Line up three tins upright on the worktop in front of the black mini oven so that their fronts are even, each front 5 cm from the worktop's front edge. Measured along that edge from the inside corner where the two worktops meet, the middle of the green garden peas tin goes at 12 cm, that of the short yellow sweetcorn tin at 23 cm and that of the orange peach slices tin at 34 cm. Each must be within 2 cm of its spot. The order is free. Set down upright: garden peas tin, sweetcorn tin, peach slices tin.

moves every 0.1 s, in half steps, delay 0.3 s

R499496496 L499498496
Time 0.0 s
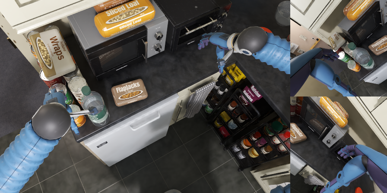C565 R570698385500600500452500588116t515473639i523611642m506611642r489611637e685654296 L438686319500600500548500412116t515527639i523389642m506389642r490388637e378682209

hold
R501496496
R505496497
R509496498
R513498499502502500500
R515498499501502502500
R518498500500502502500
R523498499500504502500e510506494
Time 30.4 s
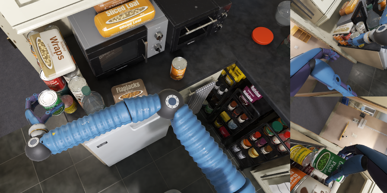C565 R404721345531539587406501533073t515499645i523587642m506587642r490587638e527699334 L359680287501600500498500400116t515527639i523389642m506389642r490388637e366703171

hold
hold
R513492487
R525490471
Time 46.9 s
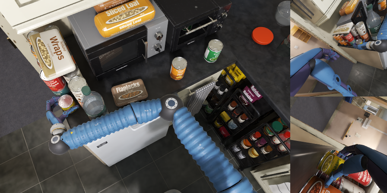C565 R409756359532536588406500534078t515491641i523584642m506584642r489584638e532728342 L359680288501600500498500400116t515527639i523389642m506389642r490388637e366703170

R503490497t501542503i498475495m500487497
R501480494t501539502r500492498
R496466481t500537502i499473494m500486497
R488458458
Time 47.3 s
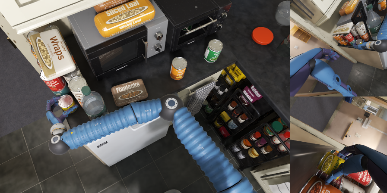C565 R409756359532536588406500534070t515499644i522584642m506584642r489584638e532728343 L359680288501600500498500400116t515527639i523389642m506389642r490388637e366703170

R482454440e456480469
R481456436e457480467
R484462447e462486470
R490474463e469492476
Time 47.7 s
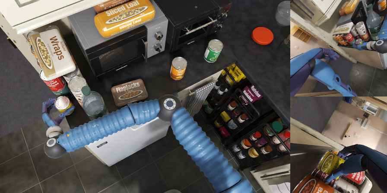C565 R407750353532536588406500534068t515501645i523584642m506584642r489584638e529726341 L359680288501600500498500400116t515527639i523389642m506389642r490388637e366703170

R495484478
Rt499534501r501492499
hold
hold
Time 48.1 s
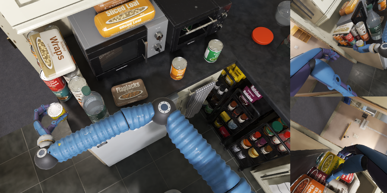C565 R403744343532536588406501534068t515501645i523584642m506584642r489584638e523721336 L359680288501600500498500400116t515527639i523389642m506389642r490388637e366703170

hold
R511486490
R520474478
R534456463
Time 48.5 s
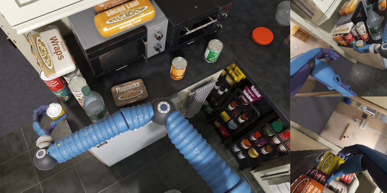C565 R403744342532536588406500534069t515500645i523584642m506584642r490584638e522721335 L359680288501600500498500400116t515527639i523389642m506389642r490388637e366703171

R545442449501498502500
R553430441502496500500e514442501
R557426435500496500500t500534502i498474495r500492499e514410493
R558422432e518392486
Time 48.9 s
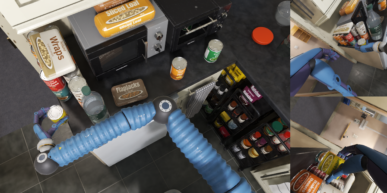C565 R407738337532536588406500534069t515500645i523584642m506584642r490584638e524718336 L359680288501600500498500400116t515527639i523389642m506389642r490388637e366703171

R559426434498498500500e519390480
R563424437e524392477
R567426442500498500500e531388473
R577428453500498500500e553372469
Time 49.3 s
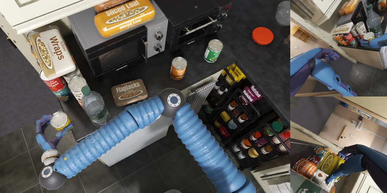C565 R419723323529535589405500531069t515501645i523584643m506584642r490584638e529701336 L359680288501600500498500400116t515527639i523389642m506389642r490388637e366703170

R588432468e568368467
R598442485498500500500e573424497
R602450504
R603466527498500501500
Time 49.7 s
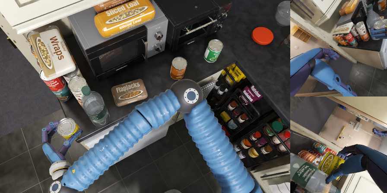C565 R433709312526535590404500528069t515501645i523584643m506584642r490584638e538675331 L359680288501600500498500400116t515527639i523389642m506389642r490388637e366703171

R601474541t500532501
R601482549500500500500e597506540
R601486551e604506537
R600490553500498500500e610514537
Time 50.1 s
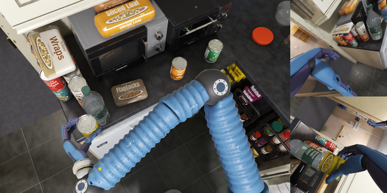C565 R454700314525536590404499527069t515501645i523584643m506584642r490584638e557664335 L359680288501600500498500400116t515527639i523389642m506389642r490388637e366703171

R598494556500494500500t501533503m500487498e619524537
R597500560498492500500e625534534
R594504562498490500500e631542529
R594508562500486500500e638550523
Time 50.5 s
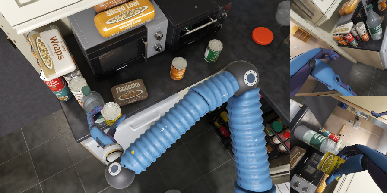C565 R475698325523535591403499525071t514499644i523584643m506584642r490584638e581665343 L359680287501600500498500400116t515527639i523389642m506389642r490388637e366703170

R594512562500484500500e646560517
R594514564500482500500e653566506
R593518566500480500500e657580497
R591518567500480500500e658582485
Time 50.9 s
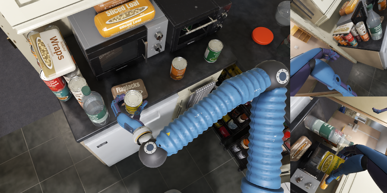C565 R495700339515536592401500516069t515500644i523584643m506584643r490584638e612673349 L359680288501600500498500400116t515527639i523389642m506389642r490388637e366704170

R591520567500480500500e659584470
R591520567500478500500e655586455
R591522567500478502500e647588443
R591520567500478502500e638584432
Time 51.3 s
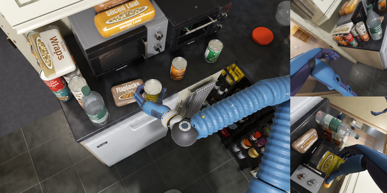C565 R513705353501535593400500501069t515500644i523584643m506584643r490584638e646689347 L359680288501600500498500400116t515527639i523389642m506389642r490388637e366704170

R591520567500478500500e625578425
R592522570500478500500e612568418
R590522569498478500500
R590518569500478500500
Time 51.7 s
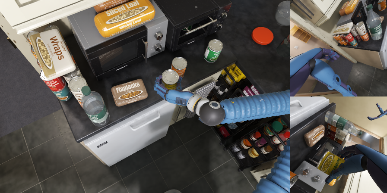C565 R532710367486535593401500485069t515500644i523584643m506584643r490584638e679707335 L359680288501600500498500400116t515527639i523389642m506389642r490388637e366704170

R590520569500478502500
R590520569500478502500
R588520569500478500500
R584524570500480498500
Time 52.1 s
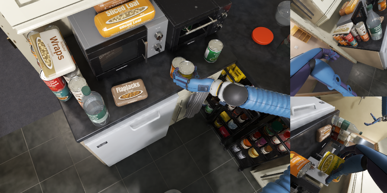C565 R550715382471536589405500469069t515500644i523584643m506584643r490584638e700720317 L360680288501600500498500400116t515527639i523389642m506389642r490388637e366704170

R578532570500480500500
R563546573500482500500
R544560572500484500500
R521574567500490498500
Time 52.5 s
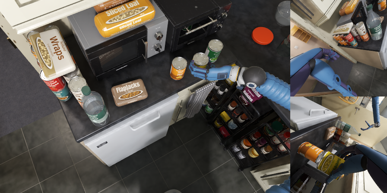C565 R568721397457536583411500454069t515500644i523584643m506584643r490584638e711729304 L360680288500600500498500400116t515527639i523389642m506389642r490388637e366704170

R500582560502494499500
R484582550
R478578540500500500500
R482562524
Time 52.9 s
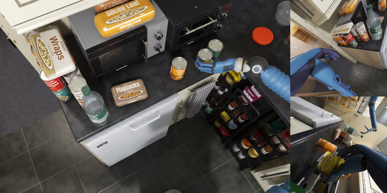C565 R576736412449536578416500445069t515500644i523584643m506584643r490584638e711730303 L360680288500600500498500400116t515527639i523389642m506389642r490388637e366704170

R489544512e487498520
R495528503e493496513 L501496496
R496516501e493498511
R498510500e494500509
